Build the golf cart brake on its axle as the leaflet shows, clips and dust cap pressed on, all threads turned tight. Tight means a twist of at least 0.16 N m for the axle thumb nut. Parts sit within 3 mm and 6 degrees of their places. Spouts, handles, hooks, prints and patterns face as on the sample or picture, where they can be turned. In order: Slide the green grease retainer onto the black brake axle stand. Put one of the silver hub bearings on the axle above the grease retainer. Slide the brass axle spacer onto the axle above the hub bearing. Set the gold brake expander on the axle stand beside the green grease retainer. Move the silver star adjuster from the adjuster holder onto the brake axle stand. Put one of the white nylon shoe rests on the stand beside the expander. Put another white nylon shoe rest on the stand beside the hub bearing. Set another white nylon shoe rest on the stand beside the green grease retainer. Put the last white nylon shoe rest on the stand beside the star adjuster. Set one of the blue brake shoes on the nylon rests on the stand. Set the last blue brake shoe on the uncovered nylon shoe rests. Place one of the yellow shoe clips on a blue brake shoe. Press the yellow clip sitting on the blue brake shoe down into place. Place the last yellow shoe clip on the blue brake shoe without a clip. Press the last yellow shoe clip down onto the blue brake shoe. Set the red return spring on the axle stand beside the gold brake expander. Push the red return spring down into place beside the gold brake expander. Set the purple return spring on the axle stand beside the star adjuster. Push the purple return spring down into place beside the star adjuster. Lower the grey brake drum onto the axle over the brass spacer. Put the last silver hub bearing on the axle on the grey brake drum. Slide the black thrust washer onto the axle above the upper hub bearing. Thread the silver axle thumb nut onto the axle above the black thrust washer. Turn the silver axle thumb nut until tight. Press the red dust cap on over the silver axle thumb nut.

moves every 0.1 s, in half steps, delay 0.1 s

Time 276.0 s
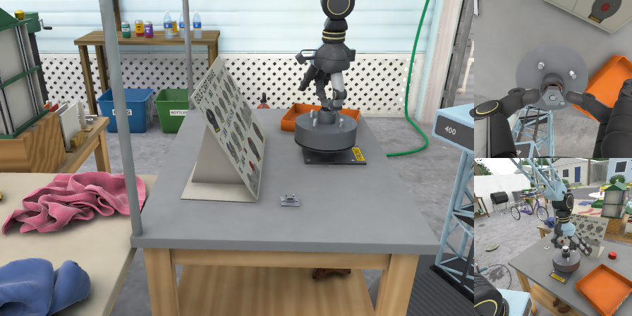C526 R565605535500600503465497593043t500466657i530625657m500532660r470625657e653461522

R500500500500416496500
R500500498500416496500
R500500498500416498500
R500500502498418498500
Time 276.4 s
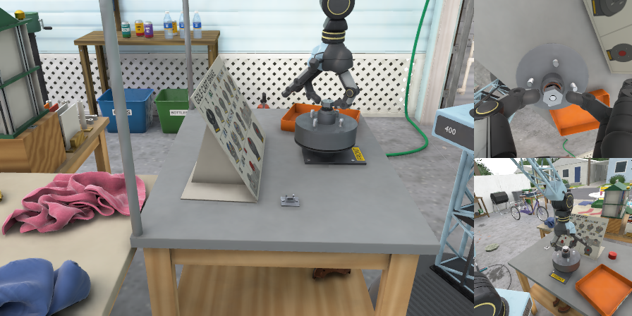C526 R565605535500600503417498555043t500466657i530625657m500532660r470625657e653461523

R500500500498418498500
R500500500500416498500
R502500500500416498500
R502500500500416496500
